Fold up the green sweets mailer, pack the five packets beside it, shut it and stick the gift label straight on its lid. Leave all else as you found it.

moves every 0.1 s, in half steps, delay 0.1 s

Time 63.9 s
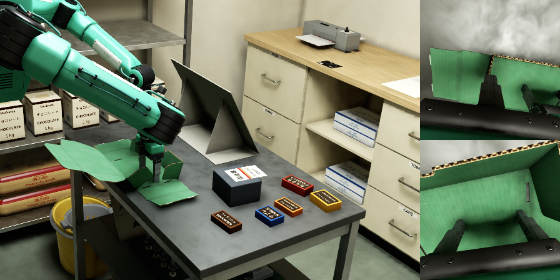C525 R463732671500600499553499415090e477646586 L451715708500600500555500416000e378618750

L460490479497500499500
L453462479494500496500
L430464480483500489500
L406488478475500484500
L391504480469500482500e370508546
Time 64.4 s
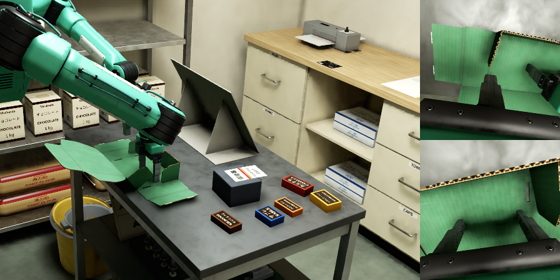C525 R463732671500600499553499415090e477646586 L437711703505600492554491417000e368617756

L393506477469500480500e366506537
L396510476469500480500e369506527
L407516476471500481500
L439536476480500486500
L474558478489500494500
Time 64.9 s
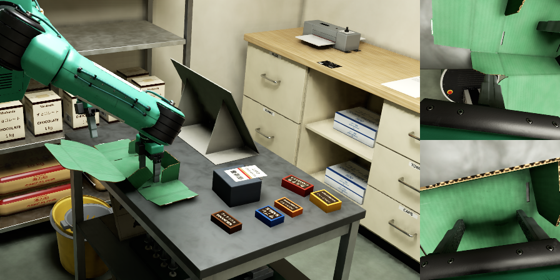C525 R463732671500600500553499415090e477646586 L410714697522592467550461423000e335619765

L501576476
L514578480e535546480
L515552505
L513520534
L520492546500500500500
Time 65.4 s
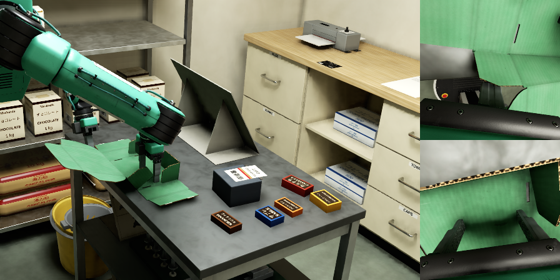C525 R463732671500600499553499415090e477646586 L411729694523591464550458424000e336628761

L532476539
L547466521
L556466502
L563470484e554492494
L564480471
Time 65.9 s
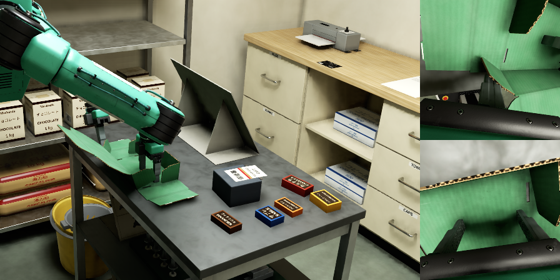C525 R463732671500600499553499415090e477646586 L421723700523591464550458424000e340625762

L558492462
L549502455
L532514445
L514522437
L500522440e529526480
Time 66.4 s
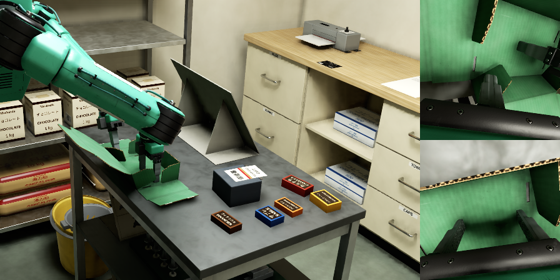C525 R463732671500600499553499415090e477646586 L433723688523591464549458424000e353628758

L498514451e522518485
L497508471
hold
L500502500
hold
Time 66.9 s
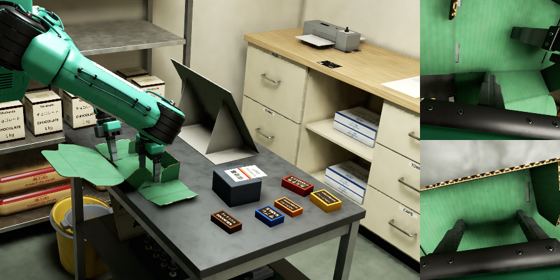C525 R463732671500600499553499415090e477646586 L432725680523591464549458424000e358632755

hold
hold
L501502502
L501504502
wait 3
L504466511500500500540
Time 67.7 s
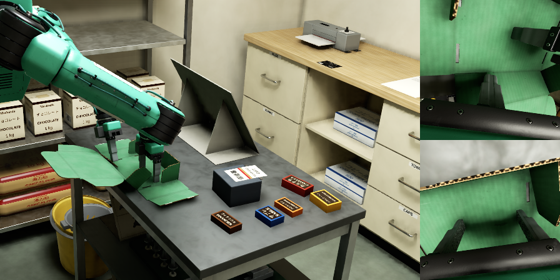C525 R463732671500600499553499415090e477646586 L432726680523591464549458424000e358632755

L506434521
L501426525506498500500
L491446521515498499500e491464516
L484468513524498495500e499476509
L478484509530496495500
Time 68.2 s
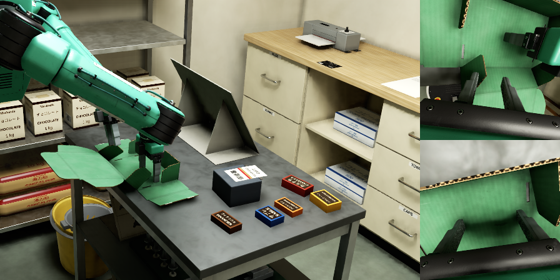C525 R463732671500600499553499415090e477646586 L431712685525593471550463422040e355625759

L473492508535494495500
L471492509538494494500
L471494507538494492500
L471494507536494493500
L471494507536494493500e524516484
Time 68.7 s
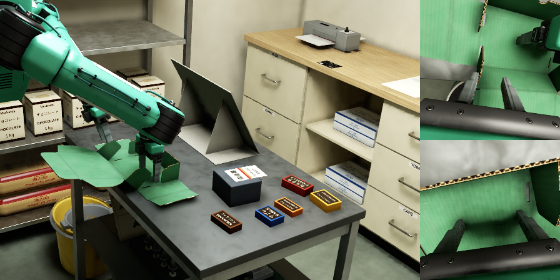C525 R463732671500600500553499415090e477646586 L424710687531595503552485416040e356626758

L473494508534494493500
L484496504524496495500
hold
L501500502
hold
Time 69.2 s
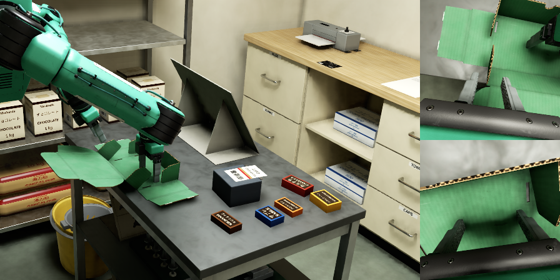C525 R463732671500600499553499415090e477646586 L419709688535591522554500416040e361629755

hold
hold
L516524507492500512500
L529546514486500520500
L530554516489498517500
L520554514e511512489
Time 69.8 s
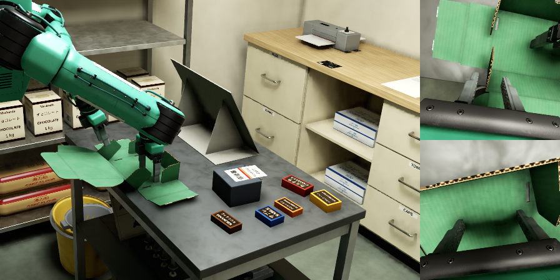C525 R463732671500600500553499415090e477646586 L423714690527595517555500416040e362629755

L515556511e508518488
L514552509e506520489
L508534505
L503512503
hold
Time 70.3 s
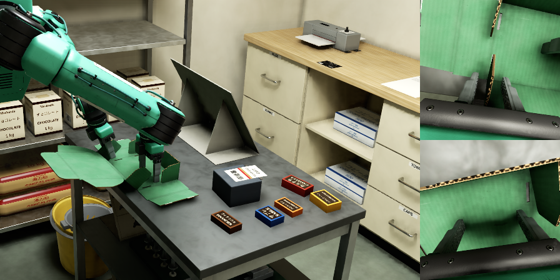C525 R463732671500600499553499415090e477646586 L426726692525595517555500417040e364633752

hold
hold
L501500502500500500460
hold
hold
hold
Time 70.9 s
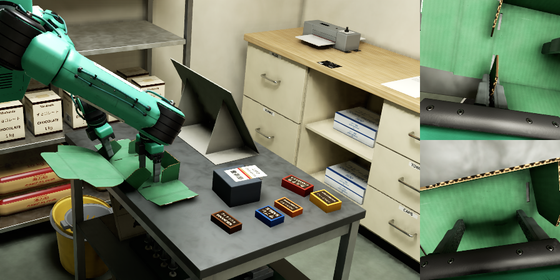C525 R463732671500600499553499415090e477646586 L426726692525595517555500416003e364633752

hold
hold
L506502500492500512500
L507504502483500524500
L509504501481500529500
L509504501482500526500
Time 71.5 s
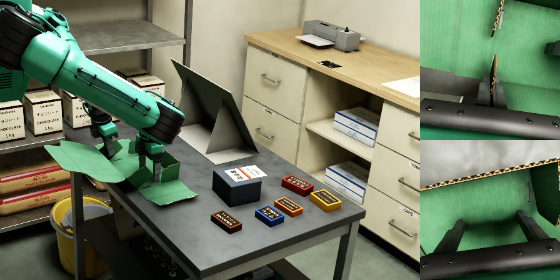C525 R463732671500600499553499415090e477646586 L427726693514599509555500416002e365631752

L507506502480500527500
L507506502480498527500
L507508502480498527500e525496488
L507508502482500526500e527500485
L506508500483500528500
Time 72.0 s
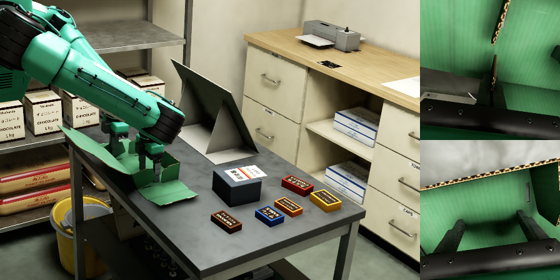C525 R463732671500600499553499415090e477646586 L428727694489599492555500416002e370629751

L506508500482500526500
L504506499489500517500
hold
hold
R502486495502500499460
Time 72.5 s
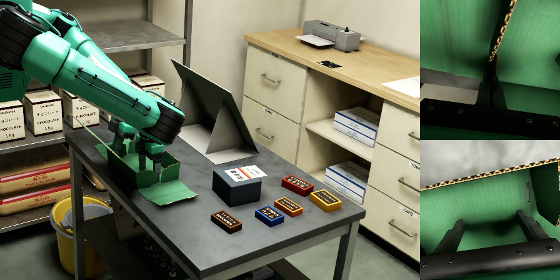C525 R463732671500600499553499415090e477646586 L429728694474595483554500416002e374631747

R506442493500500500460
R510400494503500501460
R509388486503500501460
R520410462500500500460
R533436442498500501472
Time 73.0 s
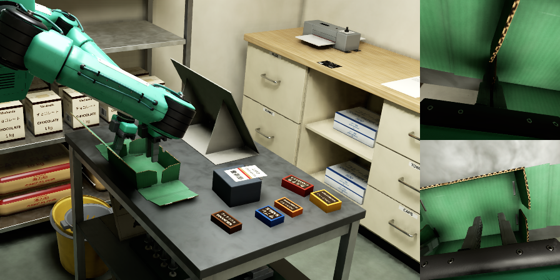C525 R465714669500600501553501415017e482639581 L430728694474595483555500416002e374631748

R547464422 L499504496500500500500
R555480408500500500500
R556490401
R556496401e507470407
R557508403
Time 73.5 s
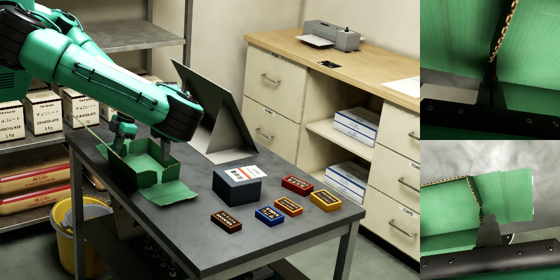C525 R478706647500600500553500415000e487631560 L430728694474595483555500416002e374631748

R558518407500498500500
R556524407
R554524413
R534516444
R512506480
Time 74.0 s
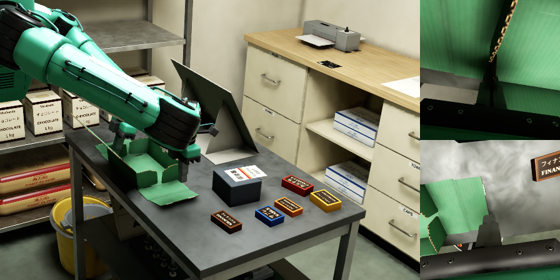C525 R493711624500600500553500415000e485626538 L430728694474595483554500416002e374631747

hold
hold
hold
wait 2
R496496500
hold
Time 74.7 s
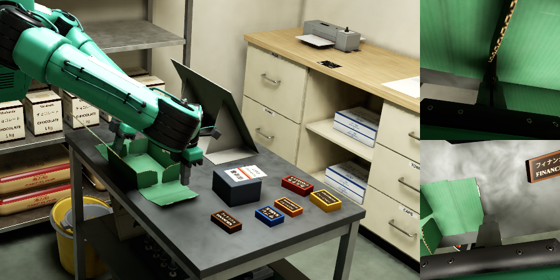C525 R493712623500600500553500416000e485626536 L430728694473595483555500416002e374631747

hold
R498500501
hold
R498518501
R498550501
R498578501500498500500
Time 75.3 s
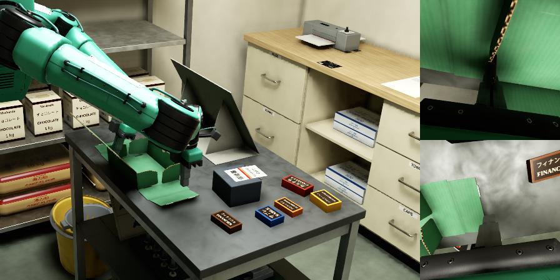C525 R493714623500600500554500416000e485626536 L430728694474595483555500416002e374631747

R498586501
R498570501e495528526
R498546501
R495516508
R487496516
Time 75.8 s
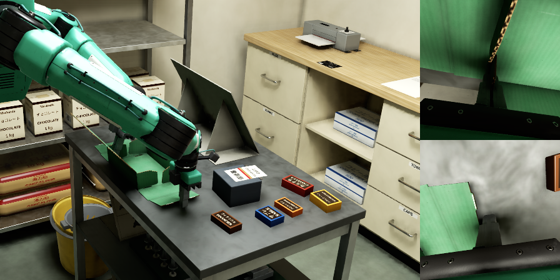C525 R493731623500600500554500416000e483634541 L430728694473595483555500416002e374631747

R485472521
R486450518
R482436524500500500500
R476434533
R470434544
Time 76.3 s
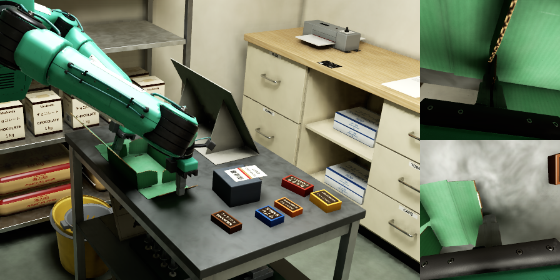C525 R490721628500600500554500416000e484632542 L430728694473595483554500416002e374631747

R465436548
R470450539
R483474522
hold
hold
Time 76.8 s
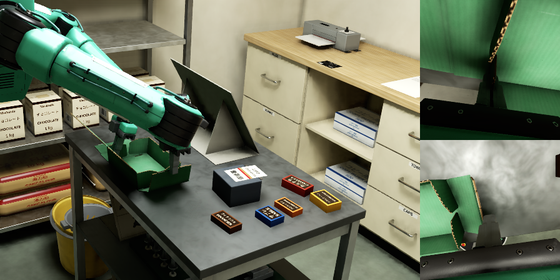C525 R484710637500600500554500416000e487629548 L430728694473595483555500416002e374631747

hold
R490488513500500500540
R483478522500500500540
R480476527500500500540
R483482524500500500540
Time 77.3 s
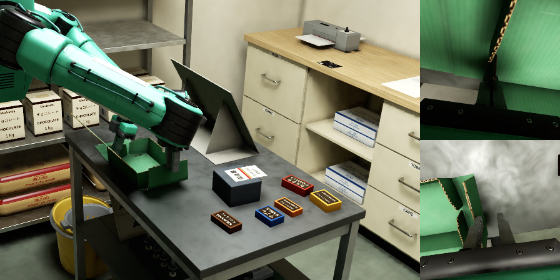C525 R483708640500600500554500416036e487629550 L430728694473595483555500416002e374631747

R482490524500500500537
R477500530e502504533
R473510536e499510543
R470518544e498516550
R471524541
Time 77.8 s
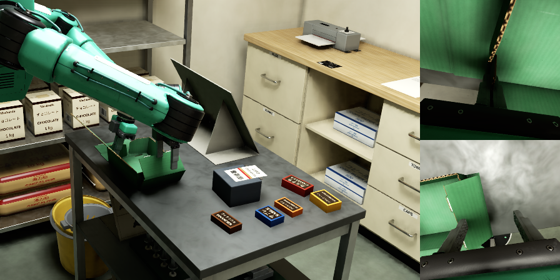C525 R477707647500600500554500416080e487630557 L430728694474595483555500416002e374631747

R475528535
R477534530
R480540527
R489540515
R498538501
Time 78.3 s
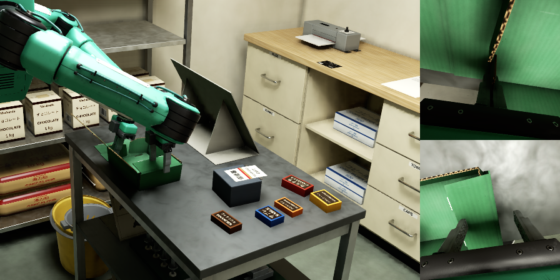C525 R472716656500600500554500416080e485636567 L430728694474595483555500416002e374631747

R506538487
R510536481
R508520486
hold
hold
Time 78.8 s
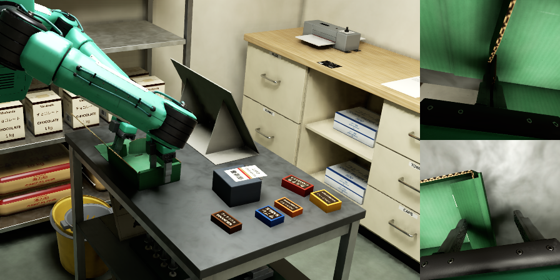C525 R473723655500600501554501416081e484639567 L430728694473595483555500416002e374631747

R501508504508500486464
R502514510515500473500
R504516509519500467500
R512512508521502466500
R513510506522500468500
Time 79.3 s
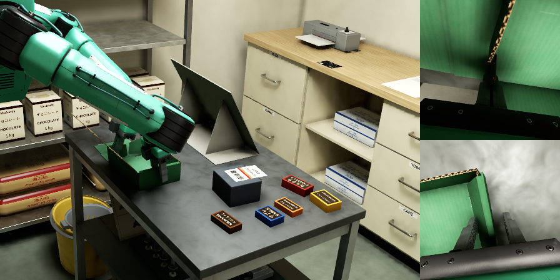C525 R474726657517598511554500416045e482641565 L430728694473595483555500416002e374631747

R511508506521500471500
R511504506519500471500e490516491
R509504507517500472500e490514495
R508502505515500477500e494508500
R500500506512500482500e514476525
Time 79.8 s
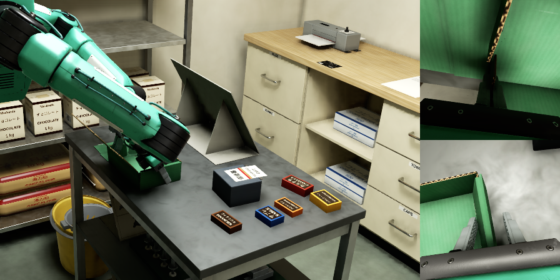C525 R477728658541587527555500416045e480646562 L430728694473595483555500416002e374631747

R501500504509500486500e544422569
R506500498e542418570
R509500495500502496500e521456537
R504502494
hold
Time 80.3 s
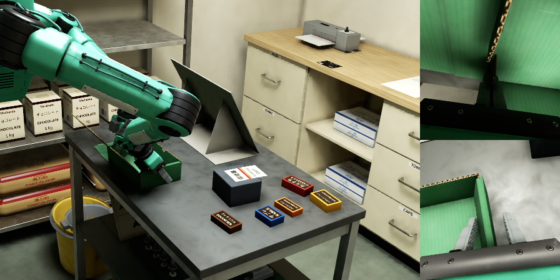C525 R477728659548582531554500416045e486633572 L430728694474595483555500416002e375631747

R500502496500500500460
R500502496500500500460
R502502495499498498460
hold
R500502496499500498460
R506504493499502498476
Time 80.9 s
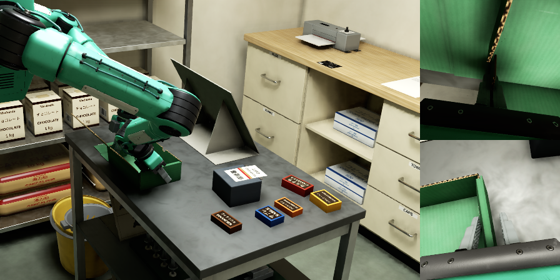C525 R477727659547582532555501416023e486633572 L430728694474595483555500417002e374631747

hold
hold
R507506495
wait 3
Re499502503
hold
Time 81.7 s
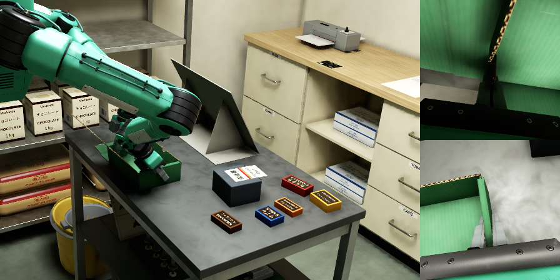C525 R477727659547583531555500416009e487633572 L430728694474595483555500417002e374631747

hold
R507510495501502497506
R507514495e498502507
R507518495e499500513
R507524495501502497506e498500516
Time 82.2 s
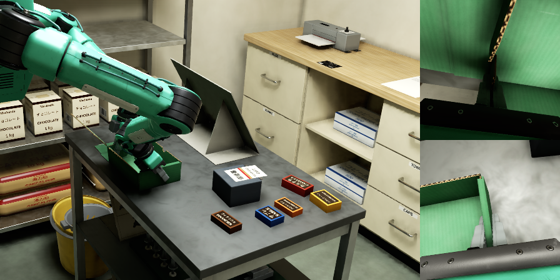C525 R477727659547583531555500416009e487632573 L430728694474595483555500417002e374631747

R507530495e496504519
R507534495501502497506e496506519
R507536495e494512513
R507534495501502497506e492516507
R509532495e491522504
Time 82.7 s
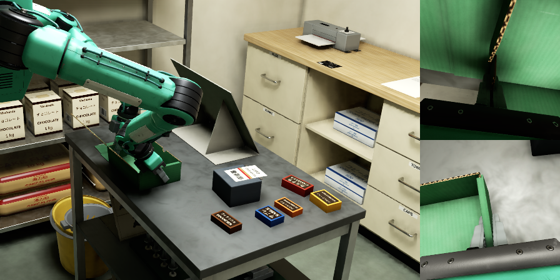C525 R477728659547583530555500416010e488628577 L430728694474595483555500417002e375631747

Re491524499
hold
hold
hold
hold
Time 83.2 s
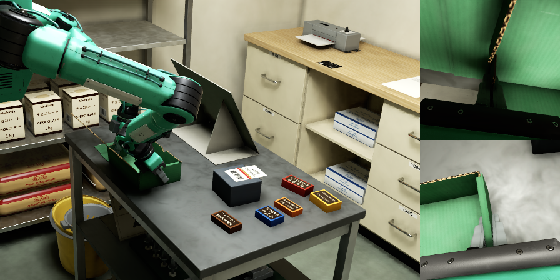C525 R477729659546584530555500416009e488627578 L430728694474595482555500417002e375631747

R509522495504502494490
R509516495
R509510496
R509506496
R507504497
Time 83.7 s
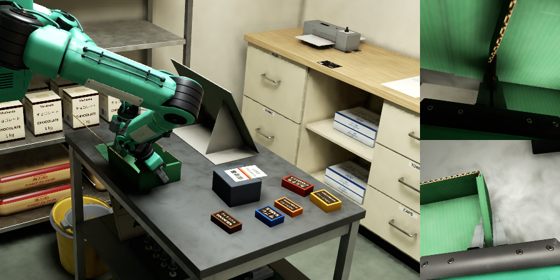C525 R477729659545584530555500416009e488628577 L430728694473595482555500417002e375631747

hold
hold
L494502502500500500528
hold
R506506498 L498502501
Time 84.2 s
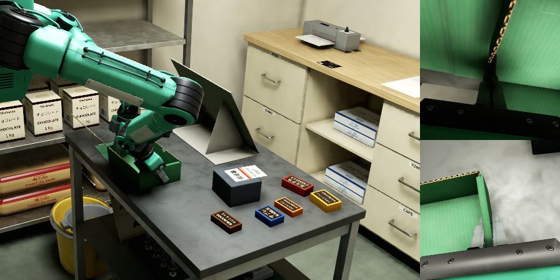C525 R477729658546583530554500416009e488628577 L430728694474595483555500417010e374631747

hold
hold
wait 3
L499498496
hold
hold
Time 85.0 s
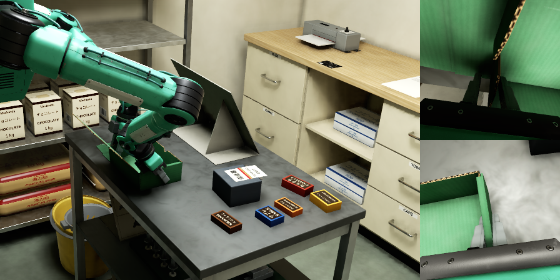C525 R478729658546583530554500416009e488628577 L429728694474595483555500417030e374631747

L499498498
hold
L500492500
L508466505
L516436513
L517424521503500497500
L510428531506500493500
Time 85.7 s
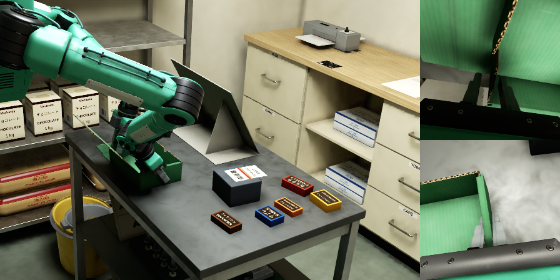C525 R478729658546583530554500416009e488628577 L431721695474595483555500416030e374627749

L495444547511500483500
L481460567516500475500
L472470577519500471500
L471476580519500471500
L468492583514500480500e426474531
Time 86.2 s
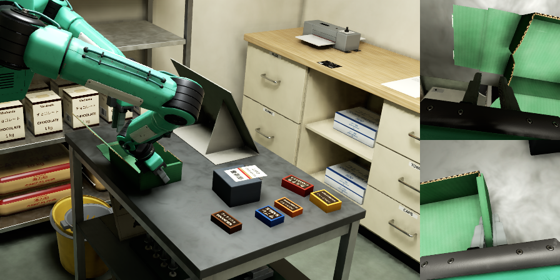C525 R478729658546583530554500416009e488628577 L429708709490599493555500417030e362616759

L463510587507500491500e434482523
L459522589e438492517
L459526582e445498513
L471518552
hold
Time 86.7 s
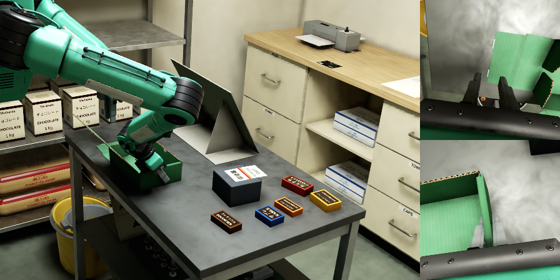C525 R478729658546584530554500416009e488628577 L420711732500600499555500416030e344612765

hold
hold
hold
hold
hold
hold
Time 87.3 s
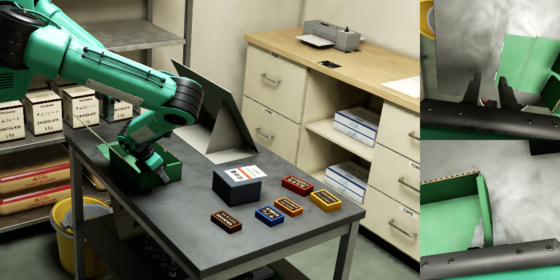C525 R478729658546583530554500416009e488628577 L419712734500600500555500416030e342612765

L506540498500500500470
L511580500500498500500
L508596499
L506582498
L500558496
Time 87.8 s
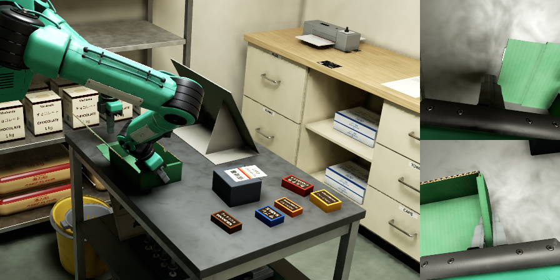C525 R478729658546584530554500416009e488628577 L420727734499600499556500417000e346619763

L499534496e513518491
L499514498e511504496
hold
hold
L506500489
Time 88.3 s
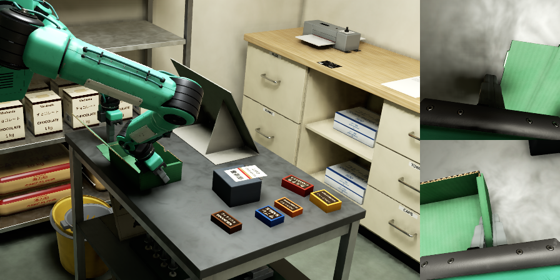C525 R478729658547583530554500416009e488628577 L420733734500600500556500417000e349623761

L512498480
hold
L503500492
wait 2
L500490494
L502480493
